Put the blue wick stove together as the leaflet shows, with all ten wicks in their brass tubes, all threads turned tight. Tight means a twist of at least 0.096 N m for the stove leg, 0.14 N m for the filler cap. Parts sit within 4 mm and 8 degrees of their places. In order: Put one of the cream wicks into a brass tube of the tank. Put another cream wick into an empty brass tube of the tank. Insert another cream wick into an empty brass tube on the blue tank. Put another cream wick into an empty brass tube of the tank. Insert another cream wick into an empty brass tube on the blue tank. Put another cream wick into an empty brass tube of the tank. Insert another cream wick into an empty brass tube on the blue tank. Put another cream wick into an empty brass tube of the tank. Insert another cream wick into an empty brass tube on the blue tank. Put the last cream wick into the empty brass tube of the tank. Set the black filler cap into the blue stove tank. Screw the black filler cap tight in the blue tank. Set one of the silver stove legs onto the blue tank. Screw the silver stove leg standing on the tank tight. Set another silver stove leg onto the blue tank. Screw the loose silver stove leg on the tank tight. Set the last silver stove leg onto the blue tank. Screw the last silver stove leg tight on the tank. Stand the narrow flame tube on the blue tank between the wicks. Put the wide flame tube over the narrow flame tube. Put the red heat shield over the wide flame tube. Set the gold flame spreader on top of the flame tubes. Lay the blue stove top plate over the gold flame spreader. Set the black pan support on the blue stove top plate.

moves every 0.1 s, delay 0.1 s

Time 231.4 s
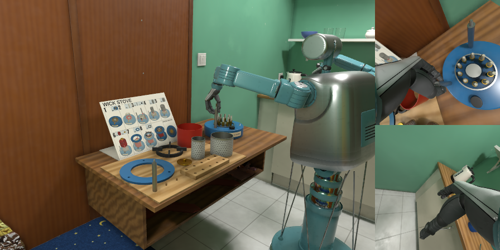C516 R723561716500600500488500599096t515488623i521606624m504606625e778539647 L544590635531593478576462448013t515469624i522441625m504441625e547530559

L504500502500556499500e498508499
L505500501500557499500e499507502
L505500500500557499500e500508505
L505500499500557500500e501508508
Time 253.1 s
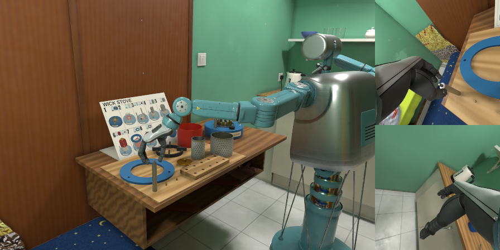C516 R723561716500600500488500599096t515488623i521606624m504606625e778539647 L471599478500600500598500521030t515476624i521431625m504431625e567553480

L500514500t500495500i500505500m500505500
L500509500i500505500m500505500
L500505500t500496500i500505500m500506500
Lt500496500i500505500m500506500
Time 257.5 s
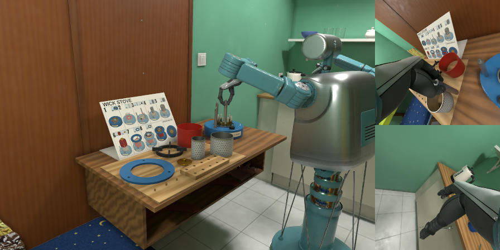C516 R723561716500600500488500599096t515488623i521606624m504606625e778540648 L554571607498600498598502520010t516467624i522443625m505442626e547519545

L531503548500490500500e529484559
L531505548500489500500e529498559
L531506548500489500500e531505556
L530507547500488500500e534510553
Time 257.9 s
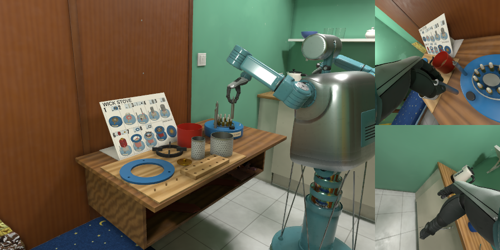C516 R723561716500600500488500599096t515488623i521606624m504606625e778540648 L567573627498600497594503535010t516467624i522443625m505442626e560511570

L530509545501487500500e537514550
L528512543501486500500e538520546
Re501497499 L523517536500487500500e537522537
L516521525500489500500e526523528
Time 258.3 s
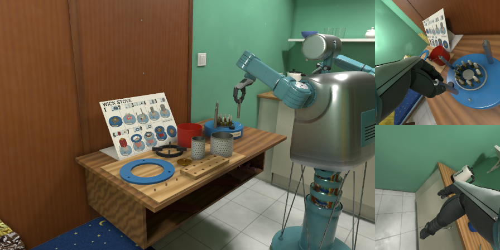C516 R723561716500600500488500599096t515488623i521606624m504606625e778540648 L580577646499600497585503553010t516467624i522443625m505442626e576517592

L508520514501493500500e512522516
L502517505e500518507
L500511501e497511503
hold
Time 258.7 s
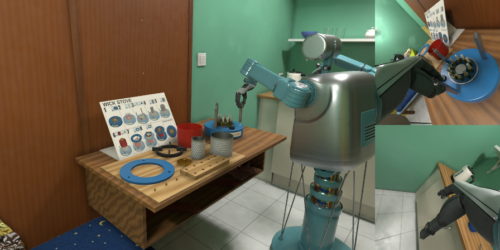C516 R723561716500600500488500599096t515488623i521606624m504606625e778539647 L583585651499600497580503560010t516467624i522443625m505442626e582526600

L500500500
hold
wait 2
L500500499
L499501498e500496499
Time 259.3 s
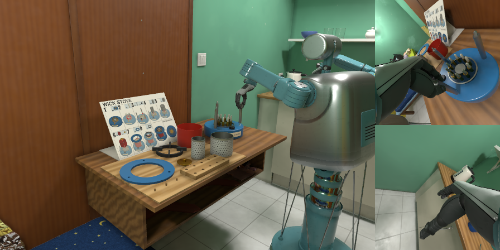C516 R723561716500600500488500599096t515488623i521606624m504606625e778539647 L583586651499600497580502560010t516467624i522443625m505442626e582527600

Le501495499
hold
hold
L500501500
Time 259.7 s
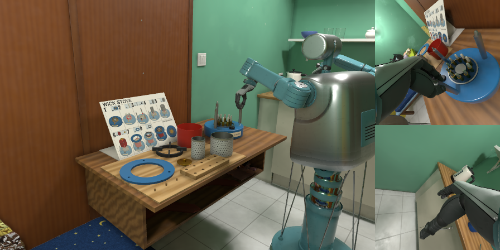C516 R723561716500600500488500599096t515488623i521606624m504606625e778539647 L583586650499600497580502560010t516467624i522443625m505442626e582526600

Li498510496m500507497
L500500500
hold
hold
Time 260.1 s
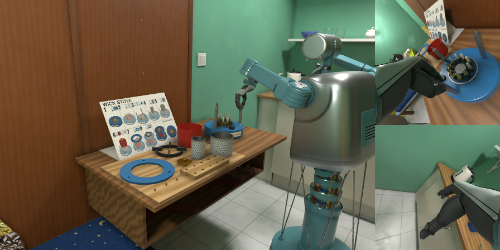C516 R723561716500600500488500599096t515488623i521606624m504606625e778539647 L583586650499600497580502560010t516467624i521443625m504443625e582526600

L500500500
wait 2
L501501500
L501503500
L500505500
L500506500
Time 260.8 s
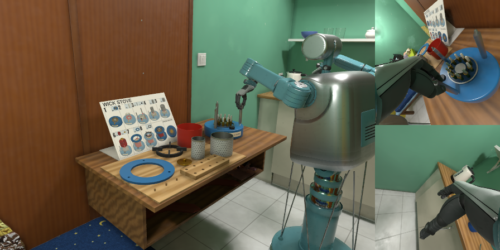C516 R723561716500600500488500599096t515488623i521606624m504606625e778539647 L583587650499600497580502560010t516467624i520443625m504443625e582526600

L500505500
L500503500
hold
hold
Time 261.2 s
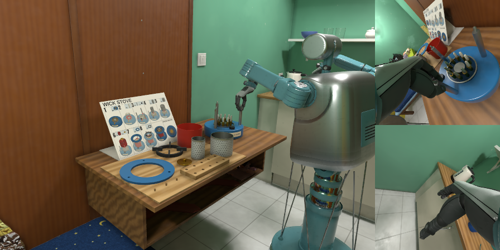C516 R723561716500600500488500599096t515488623i521606624m504606625e778539647 L583589650499600497580502560010t515467624i520443625m504443625e582528600

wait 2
L500500500500511500500t500486496i500509497
L501500500500524500500
L501500500500538500500
L501500500500548500500t500487496i500508497m500506497e479482479
